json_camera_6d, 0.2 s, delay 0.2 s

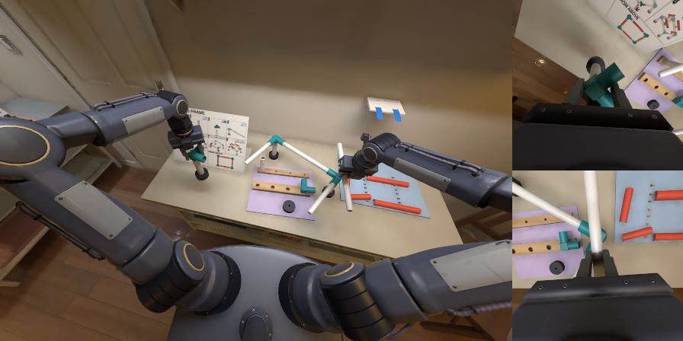R 354 18 680, 4 35 93, 99 14 -10, 20. L -243 -62 677, 1 58 81, 95 -26 18, 50. Base. Camera 775, 0 -59 -81
{"right": {"position": [0.354, 0.018, 0.680], "rotation": [0.162, -0.925, 0.344, 0.986, 0.137, -0.098], "gripper": 0.020}, "left": {"position": [-0.243, -0.062, 0.677], "rotation": [-0.312, -0.770, 0.556, 0.950, -0.256, 0.178], "gripper": 0.050}, "base": [0.000, 0.000, 0.000]}

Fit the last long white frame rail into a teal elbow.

{"right": {"position": [0.354, 0.018, 0.679], "rotation": [0.163, -0.925, 0.343, 0.986, 0.137, -0.098], "gripper": 0.000}, "left": {"position": [-0.243, -0.062, 0.676], "rotation": [-0.311, -0.771, 0.556, 0.950, -0.255, 0.178], "gripper": 0.040}, "base": [0.030, 0.118, -0.127]}
